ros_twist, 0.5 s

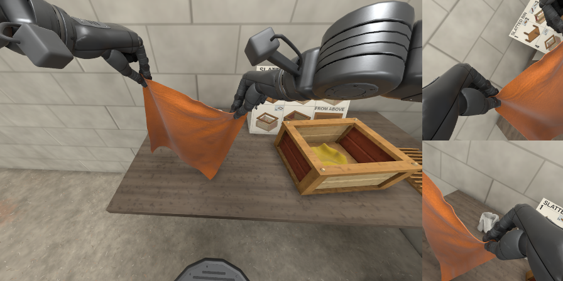R 466 -42 270, 15 36 -92, 96 17 22, 0, tips 14 40 125, 23 48 125, 6 48 125, -10 43 56, -22 42 51. L 482 176 340, 44 -4 -90, -73 56 -39, 0, tips 16 -43 125, 24 -51 126, 4 -46 125, -10 -43 56, -22 -42 51. Base. Head 3 35. Camera 162 5 468, 71 4 -70, 5 -100 -1

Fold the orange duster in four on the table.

right_twist: {linear: {x: -0.030, y: -0.007, z: 0.049}, angular: {x: -0.31, y: -0.44, z: -0.07}}
right_gripper: {position: 0.000}
right_thumb: {thumb_x: 0.000, thumb_y: 0.000, thumb_z: 0.000}
right_index: {index_x: 0.000, index_y: 0.000, index_z: 0.000}
right_middle: {middle_x: 0.000, middle_y: 0.000, middle_z: 0.000}
right_ring: {ring_x: 0.000, ring_y: 0.000, ring_z: 0.000}
right_little: {little_x: 0.000, little_y: 0.000, little_z: 0.000}
left_twist: {linear: {x: -0.034, y: 0.011, z: -0.042}, angular: {x: -0.30, y: 0.02, z: 0.26}}
left_gripper: {position: 0.000}
left_thumb: {thumb_x: 0.000, thumb_y: 0.000, thumb_z: 0.000}
left_index: {index_x: 0.000, index_y: 0.000, index_z: 0.000}
left_middle: {middle_x: 0.000, middle_y: 0.000, middle_z: 0.000}
left_ring: {ring_x: 0.000, ring_y: 0.000, ring_z: 0.000}
left_little: {little_x: 0.000, little_y: 0.000, little_z: 0.000}
cmd_vel: {linear: {x: 0.000, y: 0.000}, angular: {z: 0.000}}
head: {pan: 0.00, tilt: 0.00}
